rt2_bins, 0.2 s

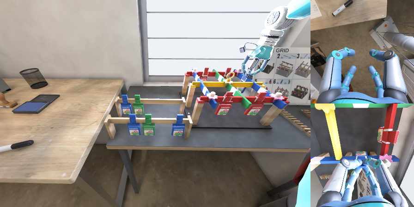R 351 -708 922, 5 2 -100, 21 -98 -1, 6, tips 0 -10 122, 10 0 123, 0 9 123, -10 0 122. L 366 283 1082, 0 0 -100, 6 -100 0, 48, tips 0 31 123, 31 0 123, 0 -31 123, -31 0 123. Base. Head -32 38. Camera 149 -46 1140, 67 -42 -62, -53 -85 0

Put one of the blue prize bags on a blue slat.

0 128 129 127 128 128 128 255 128 120 133 142 127 136 126 142 138 116 127 135 128 128 128 128 128 128 158 128 128 128 128 128 128 128 128 128 128 128 128 128 128 128 128 128
